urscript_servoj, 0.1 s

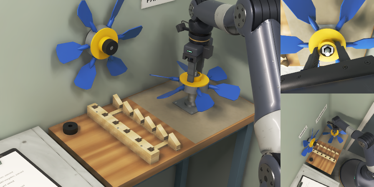R joints 35 48 55 0 76 -42, 527 -332 113, 0 0 -100, 11 -99 0, 44. Torso joints 507. Base. Camera -160 814 831, 53 -67 -52, -76 -64 5
servoj([0.6181, 0.8453, 0.9660, 0.0000, 1.3273, -0.7270])
rq_move(153)
set_torso([0.507])
set_base([0.000, 0.000, 0.0000])

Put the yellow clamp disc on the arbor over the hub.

servoj([0.6180, 0.8455, 0.9650, -0.0002, 1.3291, -0.7268])
rq_move(116)
